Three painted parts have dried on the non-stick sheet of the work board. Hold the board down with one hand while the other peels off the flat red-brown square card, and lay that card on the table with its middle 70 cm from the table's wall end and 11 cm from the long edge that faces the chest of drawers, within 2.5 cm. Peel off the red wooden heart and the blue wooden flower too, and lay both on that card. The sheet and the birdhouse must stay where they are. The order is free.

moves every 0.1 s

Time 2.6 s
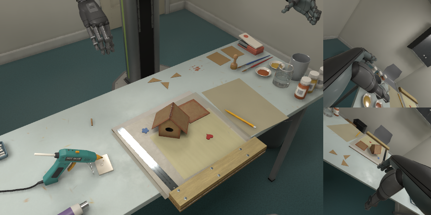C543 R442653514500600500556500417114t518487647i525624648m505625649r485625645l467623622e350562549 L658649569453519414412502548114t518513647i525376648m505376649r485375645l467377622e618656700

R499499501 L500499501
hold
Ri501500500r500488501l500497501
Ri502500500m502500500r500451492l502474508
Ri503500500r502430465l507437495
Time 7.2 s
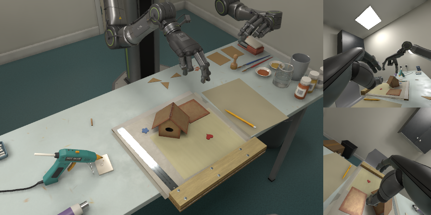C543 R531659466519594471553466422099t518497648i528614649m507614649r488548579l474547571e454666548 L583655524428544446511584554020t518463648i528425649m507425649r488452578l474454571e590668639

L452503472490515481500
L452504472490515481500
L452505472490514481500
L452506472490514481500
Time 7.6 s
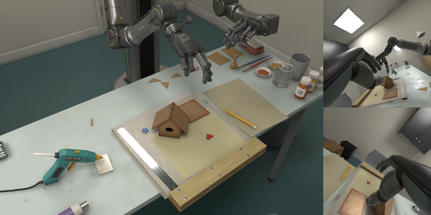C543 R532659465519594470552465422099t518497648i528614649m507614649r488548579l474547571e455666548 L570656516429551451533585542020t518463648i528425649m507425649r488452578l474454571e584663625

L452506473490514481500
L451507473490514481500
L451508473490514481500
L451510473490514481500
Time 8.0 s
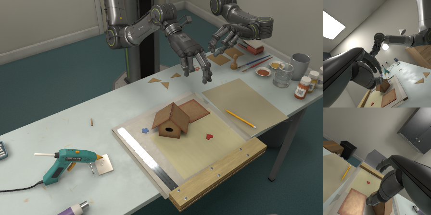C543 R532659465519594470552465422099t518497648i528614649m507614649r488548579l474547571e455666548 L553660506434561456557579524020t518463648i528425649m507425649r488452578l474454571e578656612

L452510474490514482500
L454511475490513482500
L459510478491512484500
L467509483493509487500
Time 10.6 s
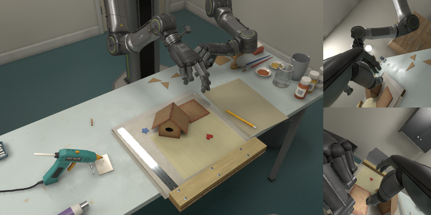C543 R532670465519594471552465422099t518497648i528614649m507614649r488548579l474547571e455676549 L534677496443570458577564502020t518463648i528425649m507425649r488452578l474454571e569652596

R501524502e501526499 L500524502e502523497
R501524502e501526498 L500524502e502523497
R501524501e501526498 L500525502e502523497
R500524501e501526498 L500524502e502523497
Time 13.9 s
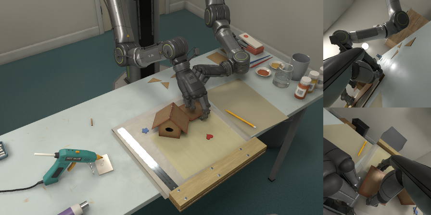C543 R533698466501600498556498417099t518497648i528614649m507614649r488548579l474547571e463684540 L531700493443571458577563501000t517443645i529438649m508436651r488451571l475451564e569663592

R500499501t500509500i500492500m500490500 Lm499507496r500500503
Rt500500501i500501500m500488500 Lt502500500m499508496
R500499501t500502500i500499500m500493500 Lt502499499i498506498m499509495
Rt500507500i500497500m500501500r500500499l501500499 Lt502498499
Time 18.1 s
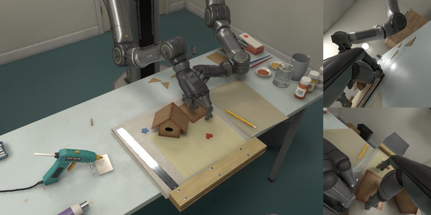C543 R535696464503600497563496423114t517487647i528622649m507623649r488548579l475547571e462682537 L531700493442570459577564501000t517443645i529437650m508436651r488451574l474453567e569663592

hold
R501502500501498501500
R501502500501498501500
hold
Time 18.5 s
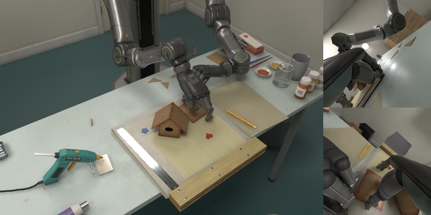C543 R535697464501600499565498424114t517488647i528622649m507623649r488548579l475547571e462681536 L531700493442570459577564501000t517443645i529437650m508436651r488451574l474453567e569663592

hold
hold
R499499501t500503501i499500500m500499500
R498499502t500507501i500497500m500495500
R497499503i500496500
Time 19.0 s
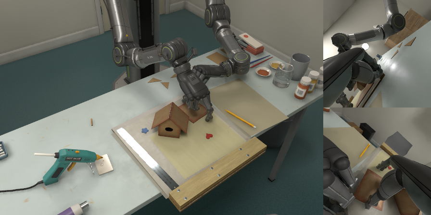C543 R535697464501600499565499424114t517489647i528621649m507623649r488548579l475547571e462681536 L531700493442570459577564501000t517443645i529437650m508436651r488451574l474453567e569663592

R496500504t500505500i500497499m500495500
R496500504t500503499m500495500
R495500504t500502500
R496500504i500499499
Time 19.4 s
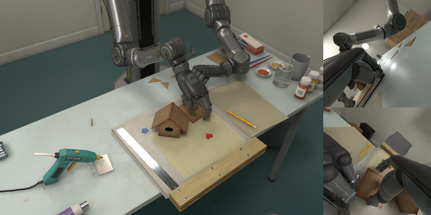C543 R534697465501600499565499424101t518497648i528617649m507615649r488548579l475547571e461682536 L531700493442570459577564501000t517443645i529437650m508436651r488451574l474453567e569663592

R496501504
R497503503
R498504502
hold
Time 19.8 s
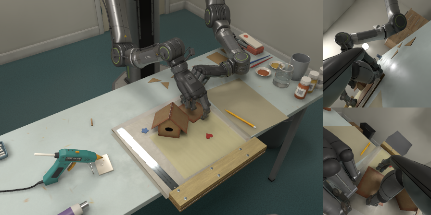C543 R533698465501600499565499424100t518497648i528615649m507615649r488548579l475547571e460683537 L531700493442570459577564501000t517443645i529437650m508436651r488451574l474453567e569663592

R500502501
Rt500501500
hold
Rm500499501
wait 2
R500500501
R500498501t500502500i501497500m500498500
Rt500505500i501494500m500495500
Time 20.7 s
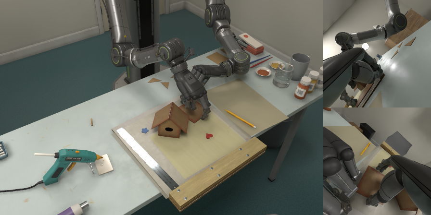C543 R533698465501600499565498424100t518497648i528615649m507615649r488548579l475547571e460683537 L531700493442570458577564501000t517443645i529437650m508436651r488451574l474453567e569663592

Rt500508500i500491500m500491500
Rt500510500i500490500m500489500
Rt500499500i500494500m500488500
Ri500494500m500499500
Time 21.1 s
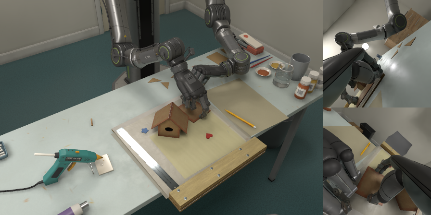C543 R533698465501600499565499424082t518505648i528603649m507605649r488548579l475547571e460682537 L531700493442570458577564501000t517443645i529437650m508436651r488451574l474453567e569663592

Rt500502500i500499500m500499500
Rt500510500i500497500m500500499r500500498l500500498
Rt500512500i500498500m500497499r500500496l501500497
Ri500497500
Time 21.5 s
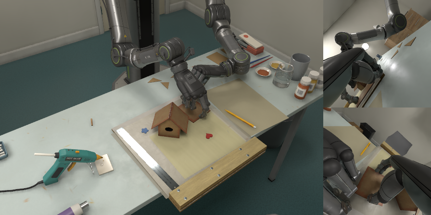C543 R532698465501600499565499424081t517505648i528602649m508605649r488548577l475547570e460682537 L531700493442570459577564501000t517443645i529437650m508436651r488451574l474453567e569663592

Rt501509500m500496500r500500496l501501497
Rr500500497l501500497
Rr500500497
Rr500501497l500500497
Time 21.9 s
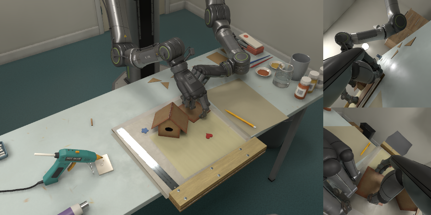C543 R532698465501600499565499424081t517505648i528602649m508606649r488547573l475547566e460682537 L531700493442570459577564501000t517443645i529437650m508436651r488451574l474453567e569663592

hold
Rr500501497l500501497
hold
Rr500501497l500501498
hold
R501500501
Rr499502499l500501499
hold
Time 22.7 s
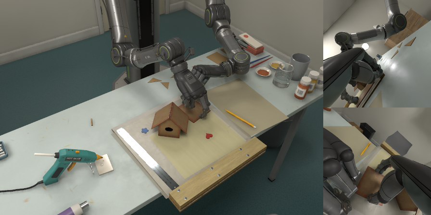C543 R533698465501600499565499424081t517505648i528602649m508606649r488550567l474549561e460682537 L531700493442570458577564501000t517443645i529437650m508436651r488451574l474453567e569663592

hold
R500499501
R500498501499500499500
R500496501498500499500
R500493501497500498500
R499490501497500497500
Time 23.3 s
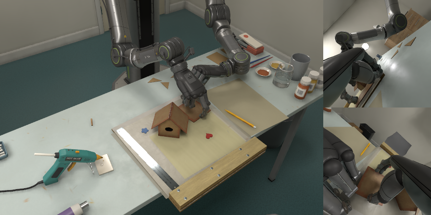C543 R533697465502600498565497424081t518505648i528602649m508606649r488551567l474549561e460683538 L531700493442570459577564501000t517443645i529437650m508436651r488451574l474453567e569663592

R499489501496500496500
R499489501496500496500
R500490502496500497500
hold
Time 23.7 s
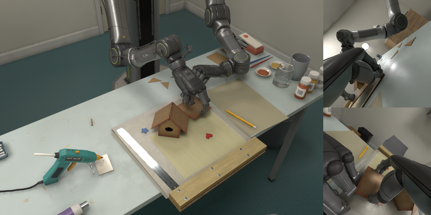C543 R533694465506600493565491425081t518505648i528602649m508606649r488551567l474549561e458684538 L531700493442570459577564501000t517443645i529437650m508436651r488451574l474453567e569663592

hold
R500498501
hold
hold
R496493502498500498500
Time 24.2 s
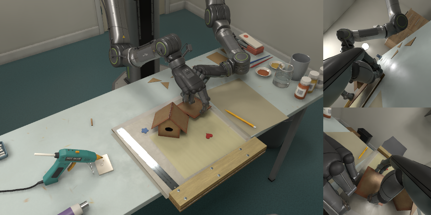C543 R533693465506599492565490425081t518505648i528602649m508606649r488551567l474549561e458684539 L531700493442570459577564501000t517443645i529437650m508436651r488451574l474453567e569663592

R490485504495500496500
R479472507489500494500
R467462509485501491500
R454458509481501490500
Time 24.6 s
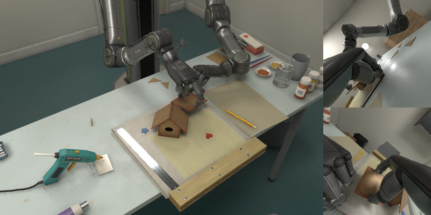C543 R526685467513597481563477426081t518505648i528602649m508606649r488551567l474549561e450686540 L531700493442570459577564501000t517443645i529437650m508436651r488451574l474453567e569663592

R445459508479502489500
R438466505477502491500
R434473502476502492500
R431481498476502494500
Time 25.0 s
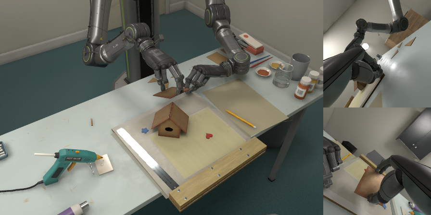C543 R507674467522588457558453433081t518505648i528602649m508606649r488551567l474549561e426688544 L531700493442570459577564501000t517443645i529437650m508436651r488451574l474453567e569663592

R429488495477503496500
R428494493479503499500
R428499490482504501500
R429503488486504504500
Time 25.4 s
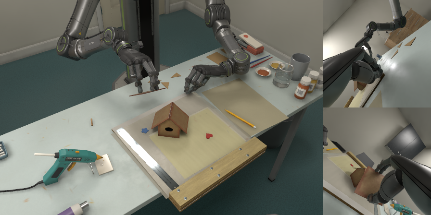C543 R485672463521576439555439443081t518505648i528602649m508606649r488551567l474549561e396682552 L531700493442570458577564501000t517443645i529437650m508436651r488451574l474453567e569662592

R429507485490504506500
R430510483494505508500
R430512481498505509500
R431514480503505509500
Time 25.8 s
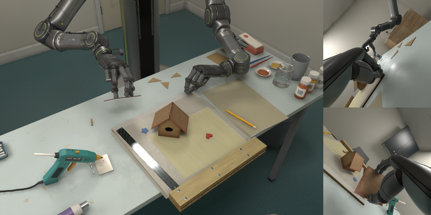C543 R462675457512574434557440444081t518505648i528602649m508606649r488551567l474549561e374668556 L531700493442570458577564501000t517443645i529437650m508436651r488451574l474453567e569662591

R432515479508505509500
R433516478513505509500
R435517477517504508500
R438517476520504506500
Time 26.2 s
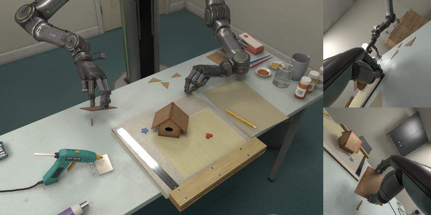C543 R444680452503581442559452436081t518505648i528602649m508606649r488551567l474549561e360648554 L531700493442570458577564501000t517443645i529437650m508436651r488451574l474453567e569662591

R441517476522503505500
R444516477522503503500
R447516478522503502500
R449516478522503501500
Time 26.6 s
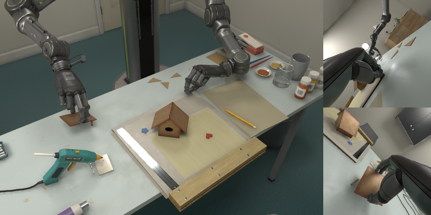C543 R423688444498594466559474423081t518505648i528602649m508606649r488551567l474549561e356634549 L531700493442570458577564501000t517443645i529437650m508436651r488451574l474453567e569662592

R450518477522502500500
R451519477522502498500
R455519478520501497500
R461519480518501497500
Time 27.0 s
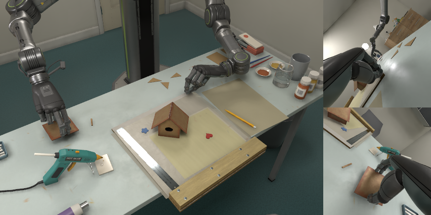C543 R407695438499599489557491418081t518505648i528602649m508606649r488551567l474549561e360633543 L531700493443571458577564501000t517443645i529437650m508436651r488451574l474453567e569663592

R472517485513500498500
R483514491509500499500
R492510496
R497507499
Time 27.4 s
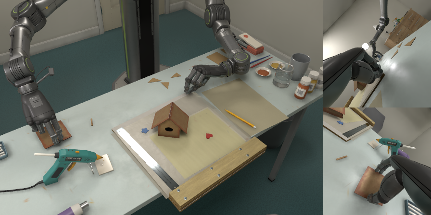C543 R402699435501600499557499418081t518505648i528602649m508606649r488551567l474549561e366637537 L531700493442571459577564501000t517443645i529437650m508436651r488451574l474453567e569663592

hold
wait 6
R500498501
hold
hold
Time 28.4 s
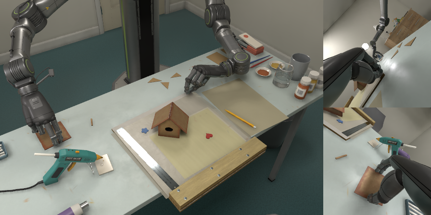C543 R401700435500600499557499418081t518505648i528602649m508606649r488551567l474549561e367638537 L531700493442570459577564501000t517443645i529437650m508436651r488451574l474453567e569663592

hold
Rt500505500i499500500m500498500r500499502l501499502
Rt500500501i500504500m500501500r500498507l501497504
Rt500497500i500506500m500503500r500498510l501498506
Ri500506500m500503500
Rr500499505l500500503
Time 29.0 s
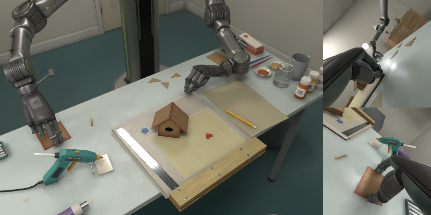C543 R401700435500600499557499418086t517504648i528608649m508608649r488548576l474547567e367638537 L531700493442570459577564501000t517443645i529437650m508436651r488451574l474453567e569663592

R501496501m500501500r500500502l500500502
R501489501l500500502
R501482501r500500501l500500502
R500477501
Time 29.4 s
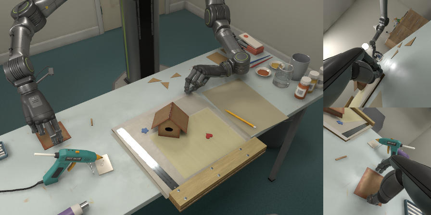C543 R402698435500600499557499418088t518503648i528609649m508609649r488548578l474547569e366636537 L531700493442570459577564501000t517443645i529437650m508436651r488451574l474453567e569663592

R500477502l501500501
R500483502l501500501
hold
hold
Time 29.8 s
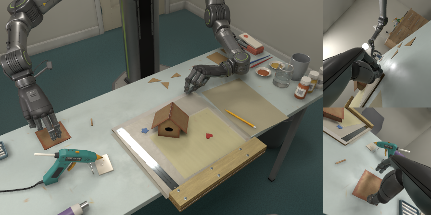C543 R401692435500600499557499418088t518503648i528609649m508609649r488548579l475547570e364632537 L531700493442570459577564501000t517443645i529437650m508436651r488451574l474453567e569663592

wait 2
Rt500499500i499501500m500497500
Rt500495501i497506501m498477493
Rt500490500i493511500m498454474
Rt500487499i492512499m499451452
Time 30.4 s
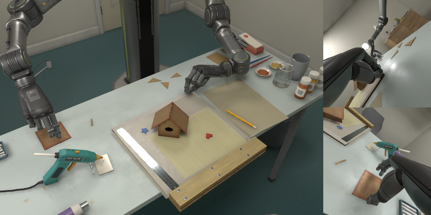C543 R401692435500600499557499418085t517497648i525615650m506585641r488548579l475547571e364632537 L531700493442570459577564501000t517443645i529437650m508436651r488451574l474453567e569663592

Rt500490498i493509498m501467449
hold
Lm499507497
Rm501499495 Lt502503501i499504499
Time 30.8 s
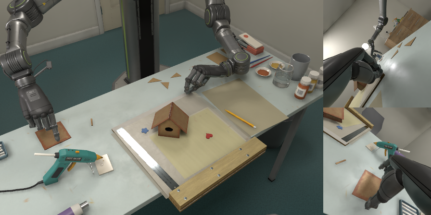C543 R401692435500600499557499418083t517488647i518624648m507552591r488548579l475547571e364632537 L531700493442570459577564501000t517443645i529437650m508436651r488451574l474453567e569663592

Rt501503501i500499500
R505498501498501500500t501509501i500496501
R512496502496502500500t500512501i500493501 Lt501502501i499504498
R526495503491503501500t500513501i500491501 Li498504498m500507496
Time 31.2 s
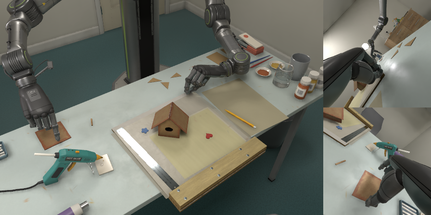C543 R402692435500600498556498417075t518493648i518622648m508552588r488548579l475547571e364632537 L531700493442570459577564501000t517443645i529437650m507437651r488451574l474453567e569663592

R540494505486504502500t500512500i500490500
R552494506482505501500t500511500i500490500
R558496508480505500500t500510496i500490500
R560498507479505499500t500511490i500489499
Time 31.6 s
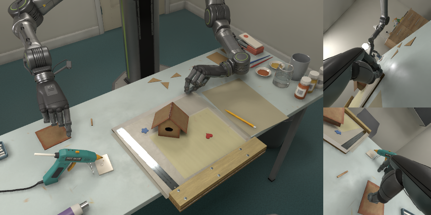C543 R416691435498598482552485416052t518510647i518607649m508552588r488548579l475547571e363636541 L531700493442570459577564501000t517443645i528437650m508436651r488451574l474453567e569663592

R562500508479505497500t501511483i500489492
R564501507480505496500t500507487i500489487
R566502506483505494500t501506489i501490483
R567503505490506493500t501507495i501491488
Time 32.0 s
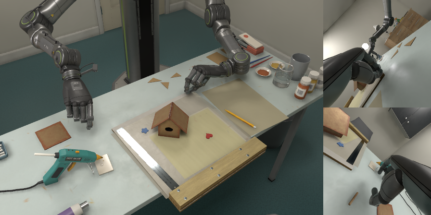C543 R436691436499592462546466418032t519521631i518591636m508552588r488548579l475547571e370653544 L531700493442571459577564501000t517443645i528437650m508436651r488451574l474453567e569662592

R568504502499506493500t501508497i501491493
R568505501508506494500t500504499i501492498
R568507500516506496500t500503500i500497500
R568508500520506497500t500502501
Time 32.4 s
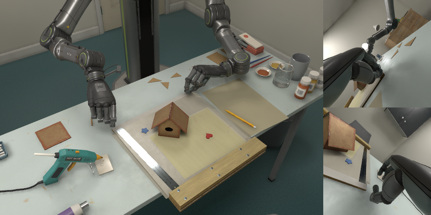C543 R457693436503594465538466414021t519528628i520582629m508552588r488548579l475547571e388667540 L531700493443571459577564501000t517443645i528437650m508436651r488451574l474453567e569663592

R567509499522506499500t500501499i501494499m500500499r500500499
R564510500522505500500t500498500i500499500m499500500
R557511500520505502500t500501500i500498500
R547510501517504502500t501504499i501497499
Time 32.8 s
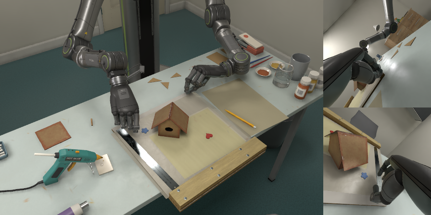C543 R477697437503599487532487406020t519528628i520580630m507551588r488548578l475547571e413672530 L531700493442570459577564501000t517443645i528437650m508436651r488451574l474453567e569663592

R534508501512503502500t501511497i502490496m501500497r500500497l500500497
R521505501508502502500t501501500i500501500m501500501r500500501l500499500
R511503501t500499501i499504501r500500501l500500501
hold
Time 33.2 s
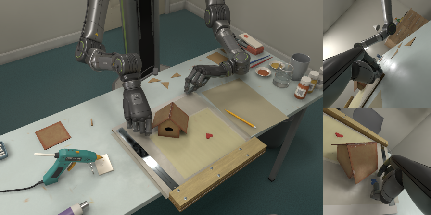C543 R485700437500600499529499404013t520533627i521578629m508551588r488548578l474546570e425672526 L531700493442571459577564501000t517443645i528437650m508436651r488451574l474453567e569663592

hold
hold
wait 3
R499499500
hold
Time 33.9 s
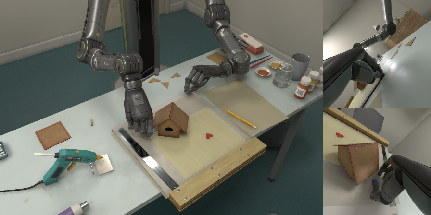C543 R486700437500600499529499404016t520532628i520580629m508551589r488548579l474547571e426672526 L531700493442570458577564501000t517443645i528437650m508436651r488451574l474453567e569663592

hold
hold
hold
R499502501
R498504502499501500500
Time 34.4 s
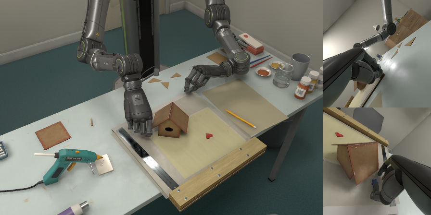C543 R485700437500600499529499404016t520532628i520580629m508551589r488548579l474547571e426672526 L531700493442570459577564501000t517443645i528437650m508436651r488451574l474453567e569663592

R498507502
R498508502
R499507502
R500506501
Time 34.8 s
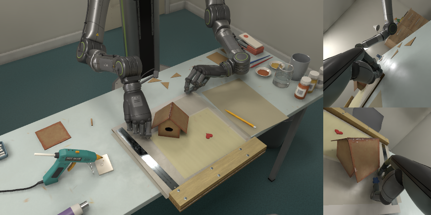C543 R485703437500600498528498404016t520532628i520580629m508551589r488548579l474547571e425673527 L531700493442571459577564501000t517443645i528437650m508436651r488451574l474453567e569663592

hold
R500502501
R500501501
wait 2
R500499501
R500498501
R501498501i500499501
R502498501
hold
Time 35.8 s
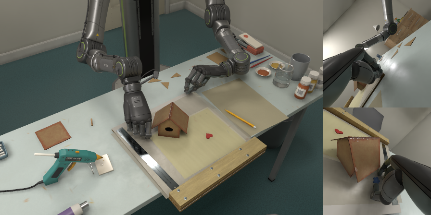C543 R485703437500600498528498404016t520532628i520580630m508551589r488548579l474547571e425674527 L531700493442571459577564501000t517443645i528437650m508436651r488451574l474453567e569663592

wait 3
Ri500501500
hold
R501499501
hold
hold
R501499501
R502499502
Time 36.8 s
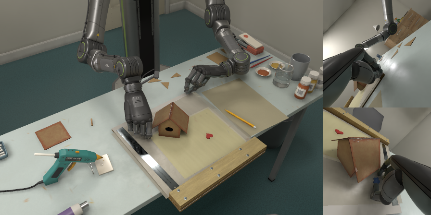C543 R485703437500600498528498404016t520532628i520580630m508551589r488548579l474547571e426674528 L531700493442570459577564501000t517443645i528437650m508436651r488451574l474453567e569663592

hold
hold
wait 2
Rt500504500i500496500
Rt501505500i501495500
